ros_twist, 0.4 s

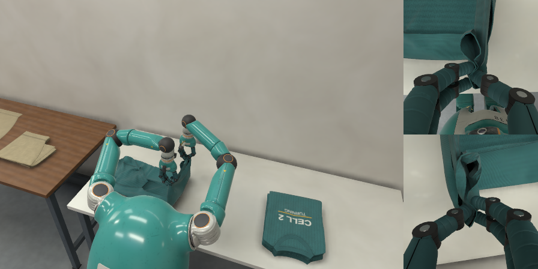R 565 29 191, 1 6 -100, 9 99 6, 0, tips 0 -6 146, 12 8 147, -12 10 147. L 360 44 189, 1 0 -100, -8 -100 0, 0, tips 0 10 145, 12 -4 147, -12 -4 146. Base. Camera -655 -458 1319, 76 25 -60, 33 -94 2

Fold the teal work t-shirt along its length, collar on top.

right_twist: {linear: {x: 0.000, y: 0.000, z: 0.000}, angular: {x: 0.00, y: 0.00, z: 0.00}}
right_gripper: {position: 0.000}
right_thumb: {thumb_x: 0.000, thumb_y: 0.000, thumb_z: 0.000}
right_index: {index_x: 0.000, index_y: 0.000, index_z: 0.000}
right_middle: {middle_x: 0.000, middle_y: 0.000, middle_z: 0.000}
left_twist: {linear: {x: 0.000, y: 0.000, z: 0.000}, angular: {x: 0.00, y: 0.00, z: 0.00}}
left_gripper: {position: 0.000}
left_thumb: {thumb_x: 0.000, thumb_y: 0.000, thumb_z: 0.000}
left_index: {index_x: 0.000, index_y: 0.000, index_z: 0.000}
left_middle: {middle_x: 0.000, middle_y: 0.000, middle_z: 0.000}
cmd_vel: {linear: {x: 0.001, y: 0.042}, angular: {z: 0.000}}
